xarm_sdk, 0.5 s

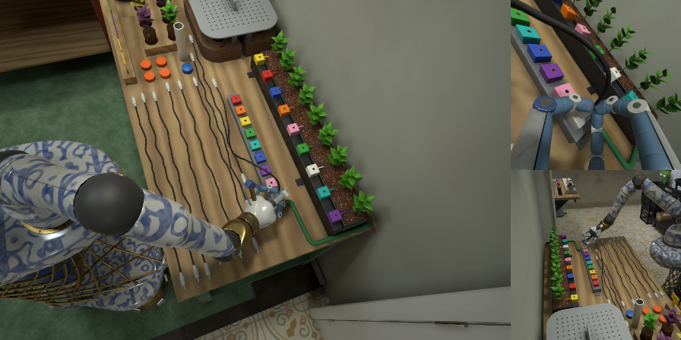R 639 -153 79, 82 44 -37, 52 -84 17, 1, tips 0 -12 132, 3 4 132, -6 6 132. Base. Camera 379 -404 929, 23 36 -90, 93 -35 9
arm.set_servo_cartesian([639.1, -153.5, 78.7, 155.7, -66.1, 54.2])
arm.set_gripper_position(7)
arm.move_thumb(0.0, -12.0, 132.0)
arm.move_index(3.1, 3.8, 132.2)
arm.move_middle(-6.5, 5.9, 131.5)
base.move(0.0, 0.0, 0.0)

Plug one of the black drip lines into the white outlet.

arm.set_servo_cartesian([639.3, -154.5, 76.6, 157.1, -65.8, 52.8])
arm.set_gripper_position(99)
arm.move_thumb(0.0, 7.8, 116.1)
arm.move_index(-21.1, -12.2, 103.3)
arm.move_middle(15.0, -9.1, 106.7)
base.move(0.0, 0.1, 0.0)
